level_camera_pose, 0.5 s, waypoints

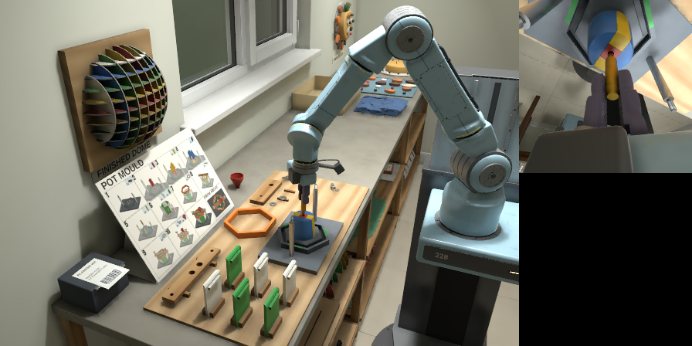R 110 624 1067, 0 100 0, -35 0 94, 13. Base. Camera 784, -1 45 89, 100 2 0
R527656517500600500465500594013 B500500500

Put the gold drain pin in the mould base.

R527660517501600500465500594000
